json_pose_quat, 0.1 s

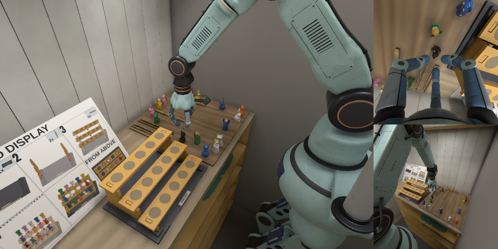R 480 54 109, 0 0 -100, 16 99 0, 26, tips 0 -22 146, 18 11 146, -18 11 146. Base. Camera 118 630 643, 40 -67 -62, -86 -51 0
{"arm": {"position": [0.480, 0.054, 0.109], "rotation": [0.002, -0.080, -0.997, 0.000], "gripper": 0.026, "thumb": [0.000, -0.022, 0.146], "index": [0.018, 0.011, 0.146], "middle": [-0.018, 0.011, 0.146]}, "base": [0.000, 0.000, 0.000]}

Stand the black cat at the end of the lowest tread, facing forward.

{"arm": {"position": [0.479, 0.053, 0.098], "rotation": [-0.002, -0.080, -0.997, -0.001], "gripper": 0.030, "thumb": [0.000, -0.023, 0.146], "index": [0.020, 0.012, 0.147], "middle": [-0.020, 0.012, 0.147]}}
